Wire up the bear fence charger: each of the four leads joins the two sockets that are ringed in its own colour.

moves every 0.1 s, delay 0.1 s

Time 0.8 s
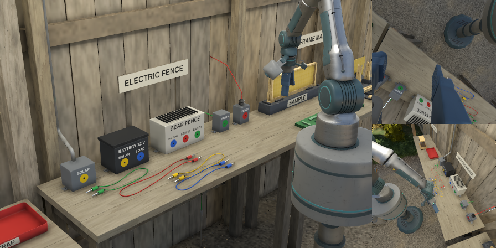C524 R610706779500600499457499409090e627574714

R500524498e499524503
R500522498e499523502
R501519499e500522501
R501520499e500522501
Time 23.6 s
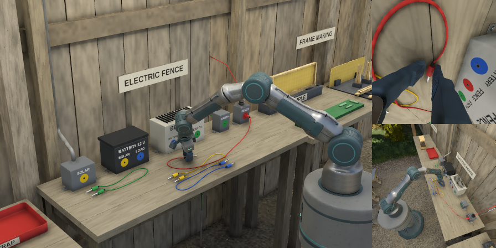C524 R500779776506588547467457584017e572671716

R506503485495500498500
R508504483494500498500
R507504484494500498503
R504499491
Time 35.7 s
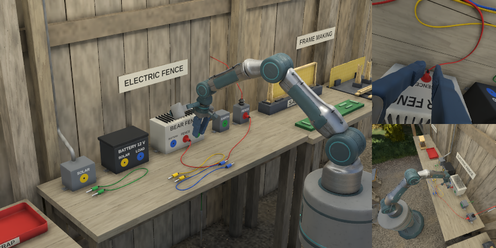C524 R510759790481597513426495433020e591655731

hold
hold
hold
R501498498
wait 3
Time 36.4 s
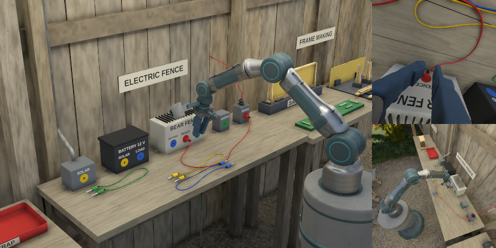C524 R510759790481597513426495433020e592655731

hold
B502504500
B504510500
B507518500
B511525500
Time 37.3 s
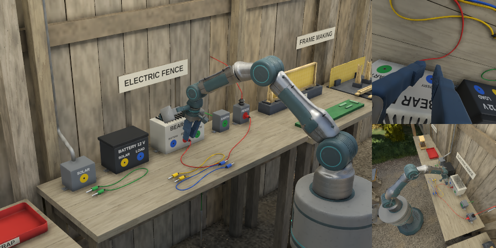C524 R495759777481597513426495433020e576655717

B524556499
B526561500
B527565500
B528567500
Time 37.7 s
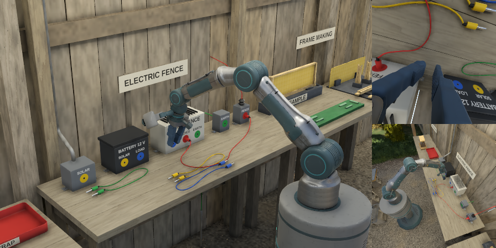C524 R475759759481597513426495433020e557655700

B529569500
B530570500
B530570500
B530570500
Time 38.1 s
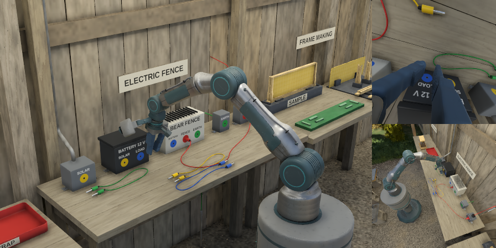C524 R452759739481597513426495433020e534655679

B529569499
B528567499
B527563500
B526559500
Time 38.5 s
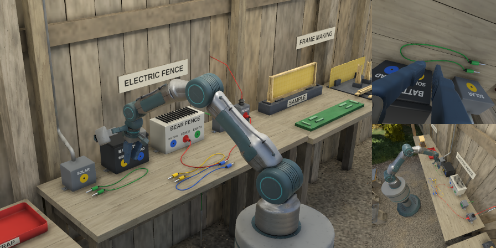C524 R430759719481597514426495433020e512655659

B524555500
B521550500
B518544500
B516537500
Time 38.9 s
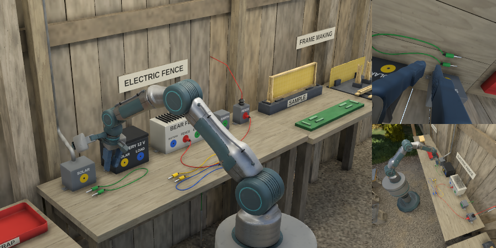C524 R413759704482597514426495433020e495655644

B513531500
B510524500
B507516500
B504508500
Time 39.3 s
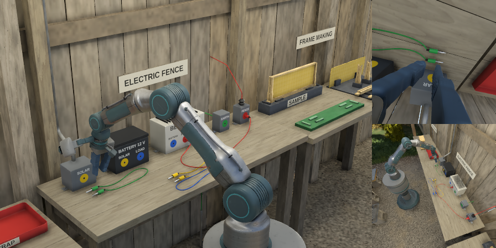C524 R405759696482597514426495433020e487655637

hold
hold
hold
hold
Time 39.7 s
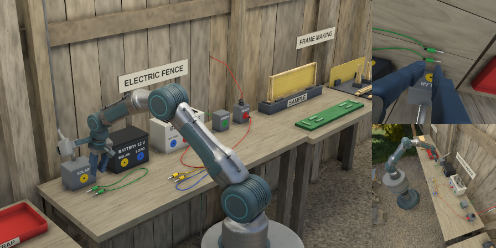C524 R405759696481597513426495433020e486655637

R501499498500499500500
R505499494500493501500
R510498488499485501500
R514498484498476502500
R516500482497470502500
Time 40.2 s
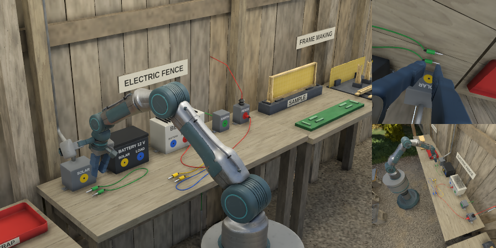C524 R407759694479597510436494423020e489652636

R517502482496467501500
R516503483496467501500
R514506487496466501500
R511509492496466500500
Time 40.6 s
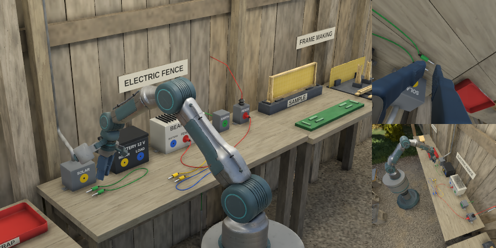C524 R413760687475597494476488404020e493650638

R505511501496466499500
R499512507496466499500
R495511511496466499500
R493510512496466498500
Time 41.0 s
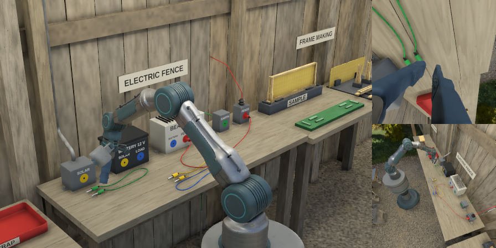C524 R414765688482596478524483404020e488662646

R491508513496467498500
R490509514497469498500
R491507513498474498500
R493506509499481498500
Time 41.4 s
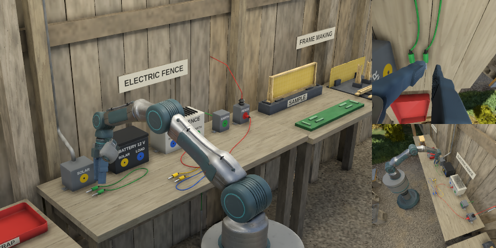C524 R410769694497595468563477426020e479684654

R496502504500490499500
hold
hold
hold
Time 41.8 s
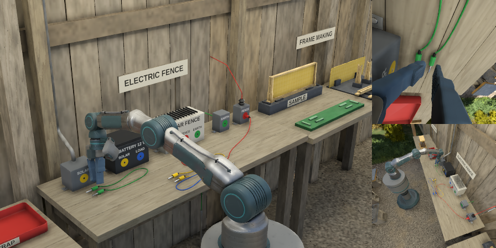C524 R409770697503595467572476435020e477691655

hold
hold
R501499498
R501499497
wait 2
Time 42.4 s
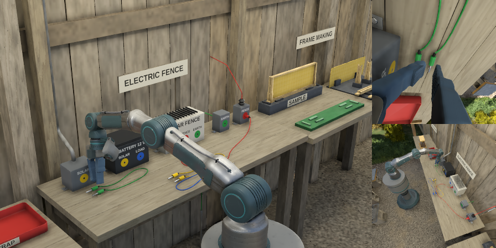C524 R409770696502595468572476435020e477691655

hold
R505505498
R509512498501500501500
R510518498
R508518498501500501500
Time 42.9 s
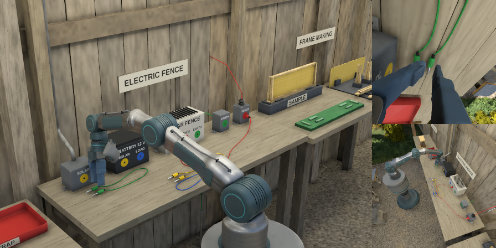C524 R411774696502595468572477435020e478688655

R504517497
R502513496500500500497
R499508496
R499505498500500500495
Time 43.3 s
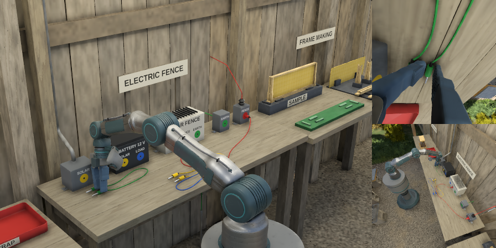C524 R412781696501595468572477434017e478689655

R499502499
R500502499
hold
R500502499501500501496
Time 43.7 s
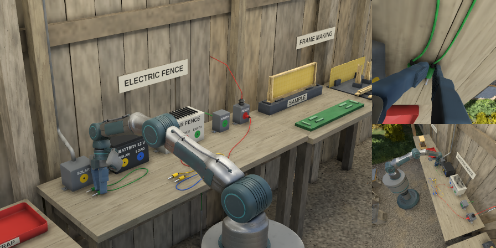C524 R412781695502595468572477434013e478691656

hold
hold
R500502499500500500500
R500499499500500500497
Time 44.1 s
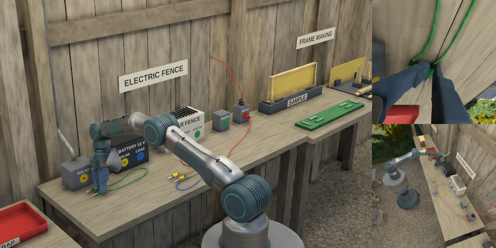C524 R412781695501595469572478434012e478690655

R500494499500500500497
R500485499500500501494
R501474498500500501494
R502470498500500500494
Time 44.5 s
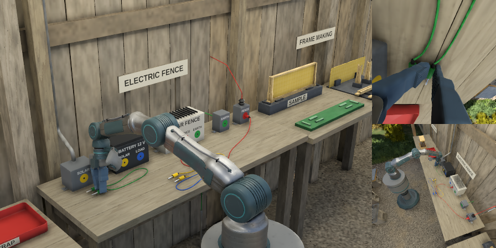C524 R411778696501595468572477434011e478687655

R501474498500500500500
R501483499
R500490499
hold
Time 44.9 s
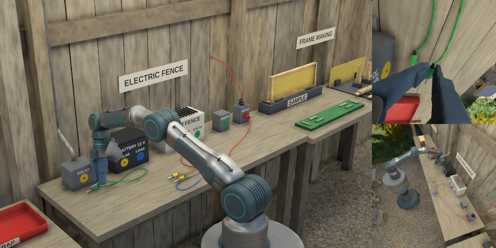C524 R411769696501595468572477434011e479684654

hold
hold
R505491495
R510483491501502500500
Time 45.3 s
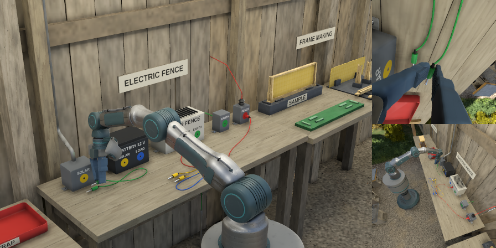C524 R412769695501595468572477434011e480683654

R517477490502507501500
R522478491502512502500
R524480493502515503500
R524482494503516502500
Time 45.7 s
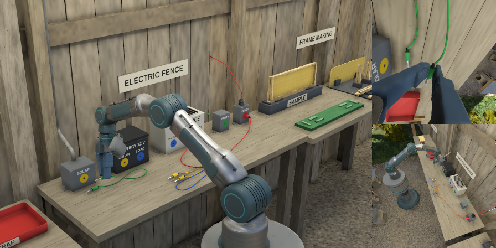C524 R420760692494596471562481424011e488665649

R523484495503516502500
R521485495503514501500
R517488496502511501500
R512491497501508501500
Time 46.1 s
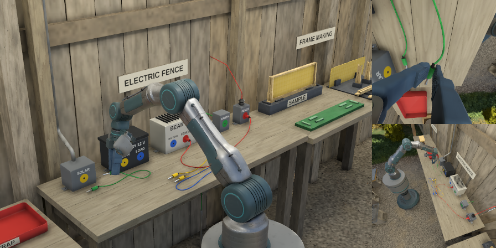C524 R428755691487596477546486412011e497652644

R507495498
hold
hold
hold
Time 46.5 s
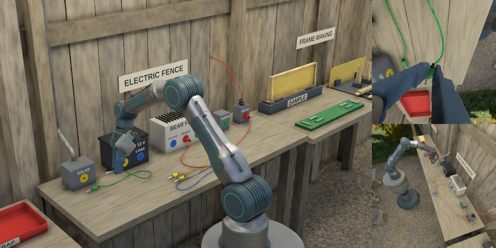C524 R430754691485596478543486411011e498650643

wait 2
B499498500
B497492500
B493484500
B489474500
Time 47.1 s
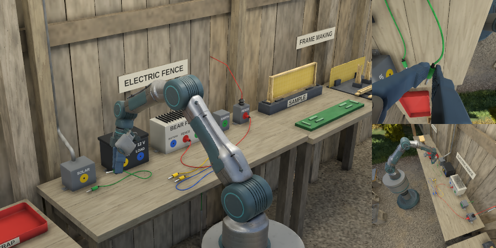C524 R431754692486596478543486411011e501650645

R502498500500500500500 B485465500
B482457500
B480451500
B477445500
